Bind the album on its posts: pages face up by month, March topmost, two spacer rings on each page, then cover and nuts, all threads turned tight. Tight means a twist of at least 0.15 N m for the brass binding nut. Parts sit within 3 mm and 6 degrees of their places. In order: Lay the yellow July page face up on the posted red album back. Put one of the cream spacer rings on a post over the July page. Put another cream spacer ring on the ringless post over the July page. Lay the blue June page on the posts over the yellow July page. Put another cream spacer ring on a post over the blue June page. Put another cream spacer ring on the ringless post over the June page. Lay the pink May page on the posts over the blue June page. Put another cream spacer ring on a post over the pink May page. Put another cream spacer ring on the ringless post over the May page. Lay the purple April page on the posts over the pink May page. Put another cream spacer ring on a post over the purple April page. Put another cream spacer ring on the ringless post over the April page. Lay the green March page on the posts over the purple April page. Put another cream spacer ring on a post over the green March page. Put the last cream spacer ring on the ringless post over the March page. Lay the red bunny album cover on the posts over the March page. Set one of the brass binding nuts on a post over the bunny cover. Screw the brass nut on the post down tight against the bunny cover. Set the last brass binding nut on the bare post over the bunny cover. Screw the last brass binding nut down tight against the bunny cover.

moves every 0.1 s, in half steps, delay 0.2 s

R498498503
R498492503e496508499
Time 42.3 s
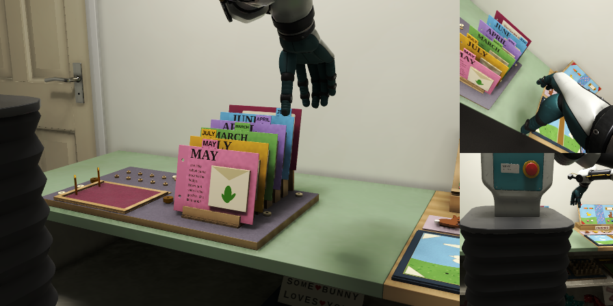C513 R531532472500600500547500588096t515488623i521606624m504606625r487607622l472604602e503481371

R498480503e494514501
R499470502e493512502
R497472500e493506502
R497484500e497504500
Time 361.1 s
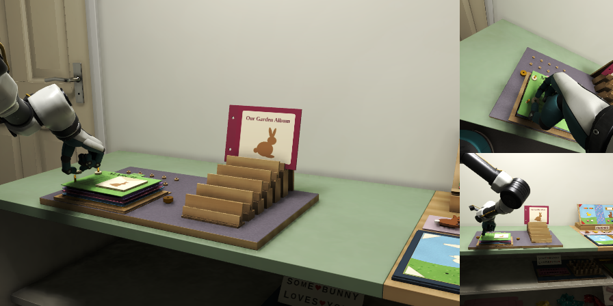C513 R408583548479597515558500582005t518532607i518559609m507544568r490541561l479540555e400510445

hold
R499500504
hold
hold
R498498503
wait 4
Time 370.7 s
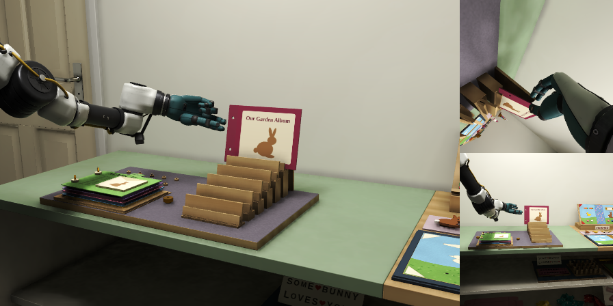C513 R492558571584517449548521585014t515533625i524561625m506561625r490540566l479539559e394528513

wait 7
R501496496
R506498492
R515500487
R521502483
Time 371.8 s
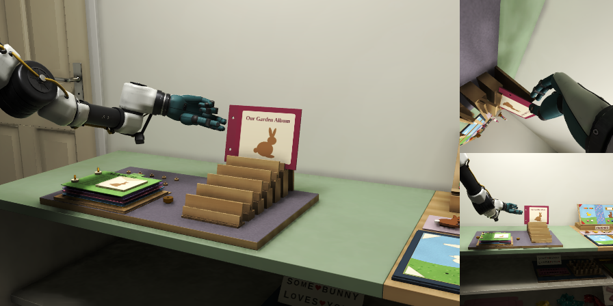C513 R493558570584517449548521585014t515533625i524561625m506561625r490540566l479539559e395528513

R525502481
R522502481
R517500485501500498500
R510500490
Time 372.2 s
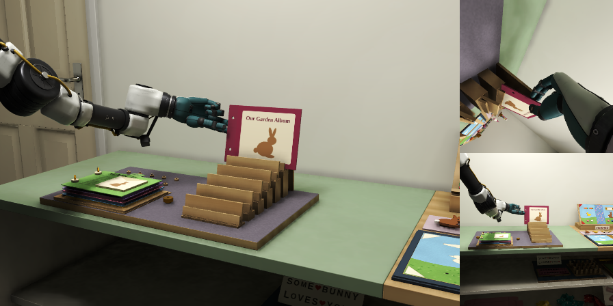C513 R498559567584517449548521585014t515533625i524561625m506561625r490540566l479539559e397526512

R504498495
hold
hold
Rt500506500i500496500m500495500
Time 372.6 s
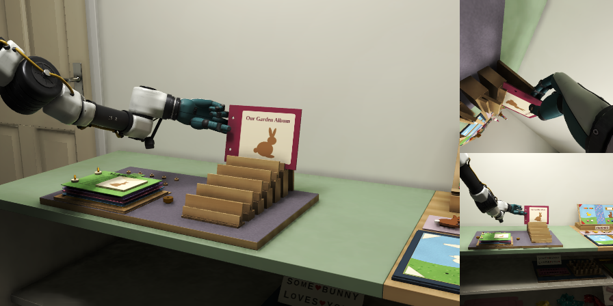C513 R500560566584517449548521585014t515533625i524561625m506561625r490540566l479539559e398526512

hold
Rt500506500i500495500m500495500
Rt500505500i500495500m500495500
Rt500505500i500495500m500495500
Rm500495500
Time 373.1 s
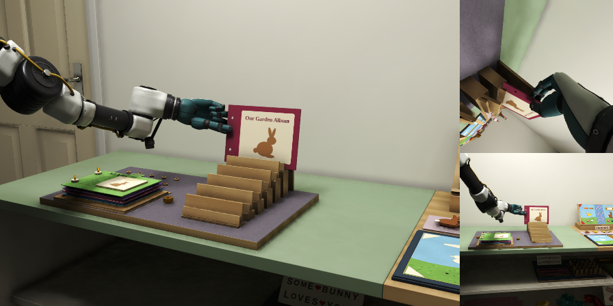C513 R500560566584517449548521585002t515539625i524556626m506556625r490540566l479539559e398526512

Rt501511496i499496498m500496498r500500499l500500499
Rt503521491i497491496m499492495r500500497l501500497
Rt504529486i496487494m499488492
Ri497487494r500500497
Ri497486494m498487493r500500497l501501497
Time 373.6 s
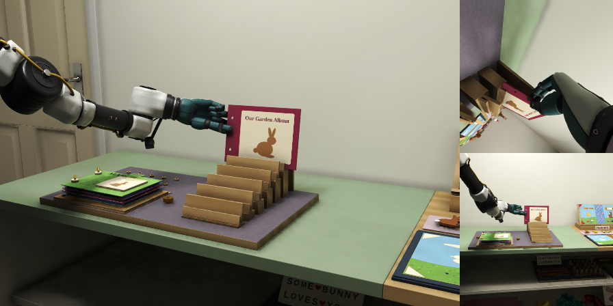C513 R500560566584517449548521585000t515542624i523555625m507554625r490540563l479539557e398526512

hold
Rt503527487m498487493r500500497
Rr500500497l500500498
hold
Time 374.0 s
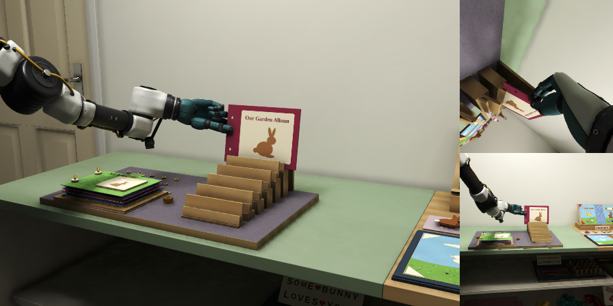C513 R500560566584517449548521585000t514542624i522555625m503554625r491540561l479540554e398526512

hold
R497490500r499501498l500501498
R497484500
R498474503
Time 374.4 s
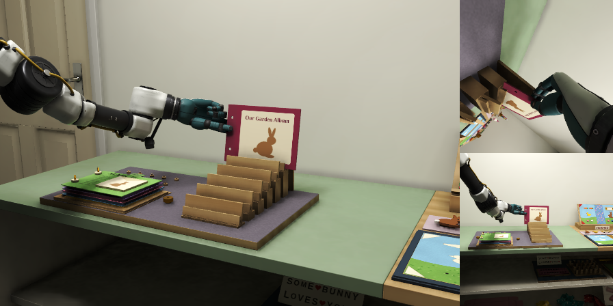C513 R499560566584517449548521585000t514542624i522555625m505554625r490540558l479540552e398526512

R492468507
R477464517r500502499l500501500
R455464529
R433464542
